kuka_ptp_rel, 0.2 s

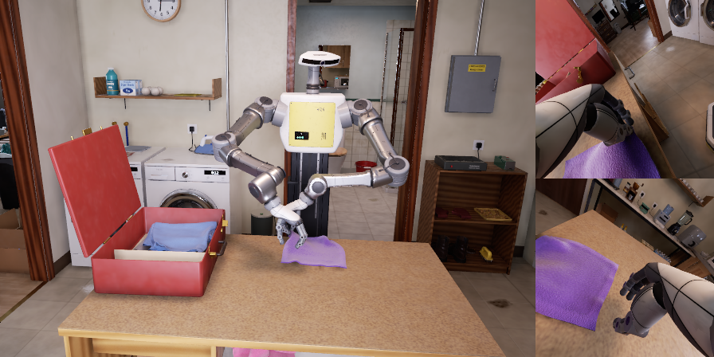R joints 64 34 -68 73 97 -51 -40, 720 -70 98, 0 0 -100, 19 98 0, 44, tips 14 21 134, 25 81 135, 6 81 135, -11 81 132. L joints 52 30 -80 109 52 -48 4, 479 -80 45, 0 0 -100, -7 100 0, 0, tips 18 -46 133, 27 -59 135, 7 -62 136, -11 -55 132. Torso joints 809. Base. Camera 2147 -31 729, -96 -8 -27, -9 100 1

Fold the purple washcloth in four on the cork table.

R: GRIP(44.5)
L: PTP_REL {A1 -0.03, A2 -0.26, A3 0.07, A4 0.94, A5 -0.54, A6 -0.70, A7 0.84}
